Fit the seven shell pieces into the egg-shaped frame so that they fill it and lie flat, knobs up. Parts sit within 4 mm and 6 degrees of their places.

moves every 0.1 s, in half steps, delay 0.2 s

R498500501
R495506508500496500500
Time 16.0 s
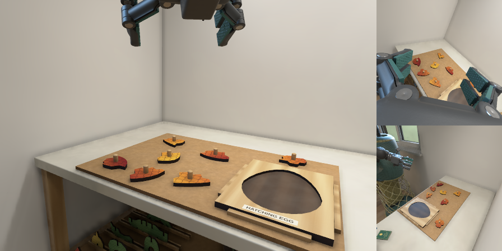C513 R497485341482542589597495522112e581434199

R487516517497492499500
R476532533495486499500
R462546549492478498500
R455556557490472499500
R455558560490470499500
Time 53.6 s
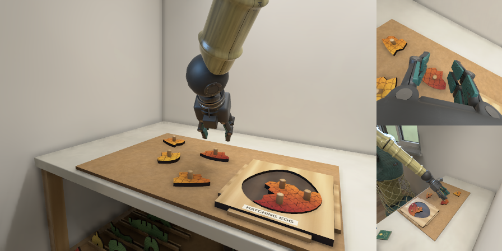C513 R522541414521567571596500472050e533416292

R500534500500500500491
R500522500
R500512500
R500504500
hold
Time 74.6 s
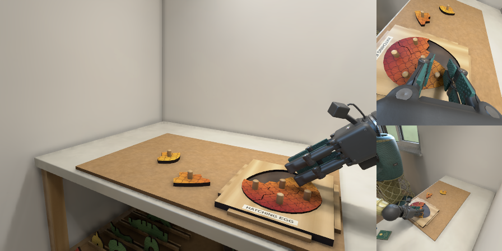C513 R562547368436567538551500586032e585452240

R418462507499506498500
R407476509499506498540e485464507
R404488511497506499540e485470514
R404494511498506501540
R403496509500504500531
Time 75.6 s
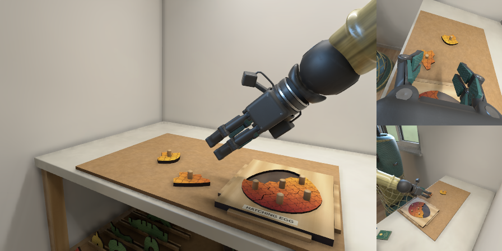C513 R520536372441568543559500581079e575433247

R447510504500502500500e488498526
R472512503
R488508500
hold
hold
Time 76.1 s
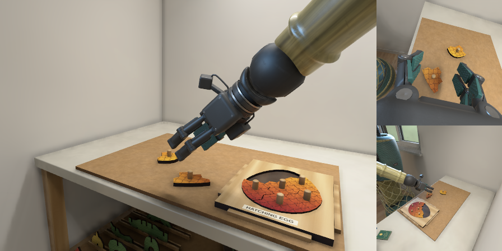C513 R503538374443569544561500579079e570430255

hold
hold
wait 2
R500508500500500500483
R497520499500500500472
R497530499
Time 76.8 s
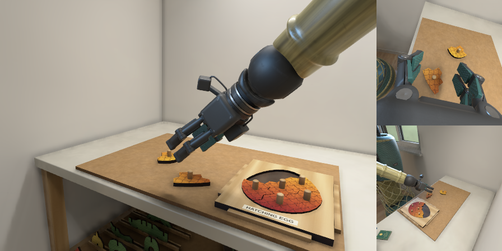C513 R503539374442569544561500579079e571430256

R499536498500500500484
R500536500
R500532500500500500491
R500522500
R499514498
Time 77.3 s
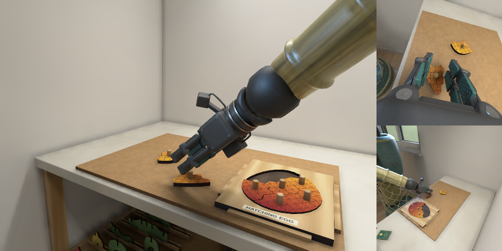C513 R502547374442569544561500579037e572436258

hold
hold
R498500501500500500468
hold
hold
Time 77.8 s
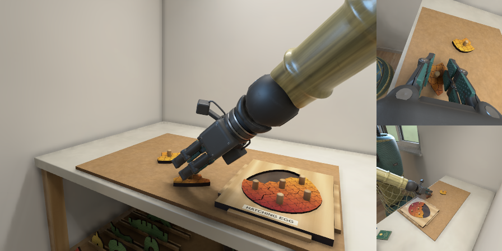C513 R502550373442569544561500579028e573438259

hold
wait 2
R500480500
R503462501500502500500
R512446500501512502500
R520444502503524505500
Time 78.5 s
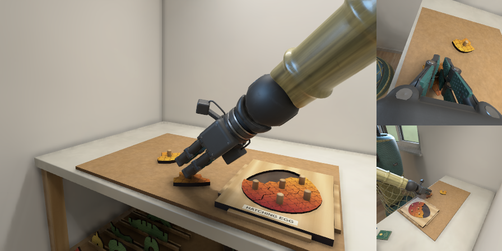C513 R502549374442568544561500579011e572437259

R528456504506532506500
R530474503506536506500
R528486504508536505500
R525488503507536503500
R525490503504536502500
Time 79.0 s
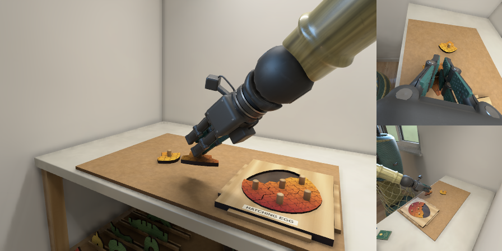C513 R508537374451565558577501564011e572429250

R525492503504536502500
R525494503503536501500
R525494503503538501500e480474510
R523496503502538499500e474468518
R523496503502536499500e475470520
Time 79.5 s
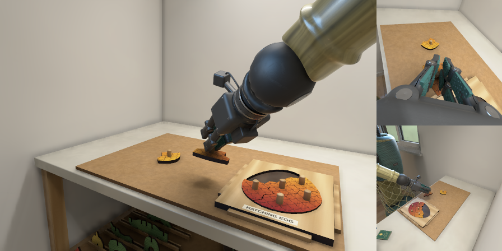C513 R516535375472561574594501535011e572426246

R522496501502536499500
R524498502502538499500
R522498501500538500500
R520498502500536500500
R520498502499536498500
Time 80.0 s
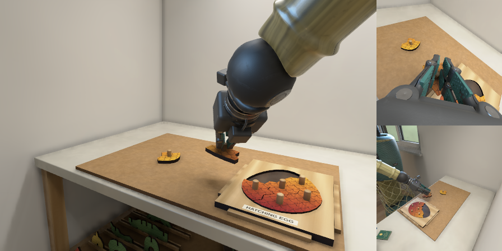C513 R523534375499559581600500501011e566419251

R520500502499538498500e456470543
R519500500498538501500e452472545
R517498501498538501500
R517498501497538499500
R517500501497536499500
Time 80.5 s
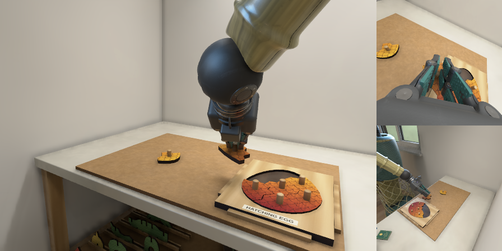C513 R528534376526560576595501468011e556413260

R518500503498536501500
R519500500498538501500
R518500499498538501500
R517500501498536501500
R514502501497536502500e463494539
